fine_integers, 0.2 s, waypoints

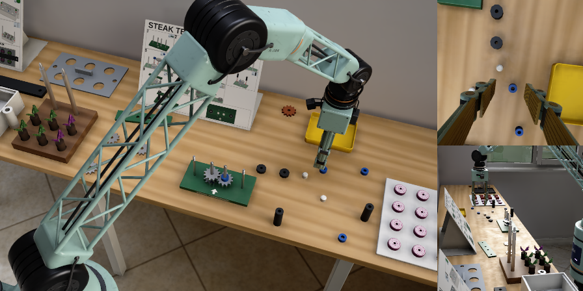R 680 -525 93, -1 2 -100, 100 -2 -1, 63. Base. Camera -312 -502 1265, 61 19 -77, 31 -95 1
67957,-52534,9318,-22201,-21862,-81,6312,0,0,0

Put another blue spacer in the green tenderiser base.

68650,-54020,6681,-22313,-22170,-39,6311,2,10,1
